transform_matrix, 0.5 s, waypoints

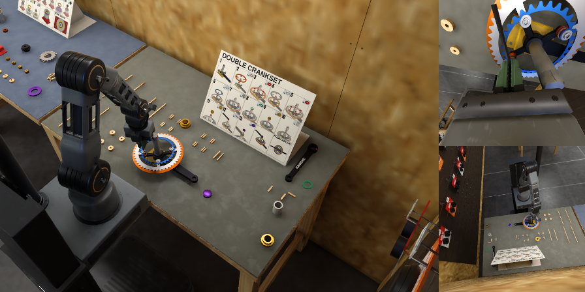R 346 67 105, 1 1 -100, 40 -92 0, 4. Base. Camera -278 -723 1273, 51 36 -78, 58 -82 0
matrix: 0.917 0.399 0.007 0.346 0.399 -0.917 0.007 0.067 0.009 -0.004 -1.000 0.105; gripper: 0.004
base: 0.000 0.000 0.000

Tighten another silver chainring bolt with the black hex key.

matrix: 0.614 0.789 0.007 0.384 0.789 -0.614 0.006 0.083 0.009 0.002 -1.000 0.113; gripper: 0.000
